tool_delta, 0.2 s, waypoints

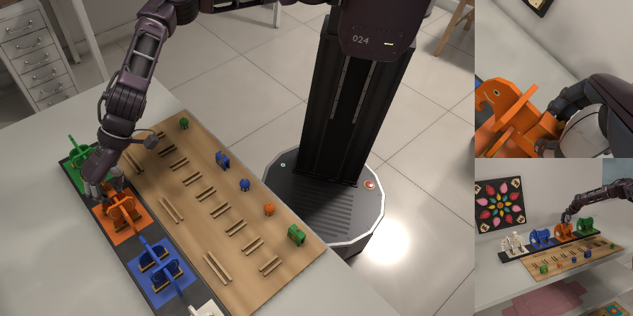R -270 646 415, 3 100 -9, -71 -5 -70, 17, tips 13 24 104, 20 55 105, 5 54 105, -8 36 47, -19 35 43. Base. Camera 1536, -1 79 62, 100 1 0

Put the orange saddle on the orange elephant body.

R505493466500500501521t500489500i500511500m500511500r500500503l500499503 B500500500
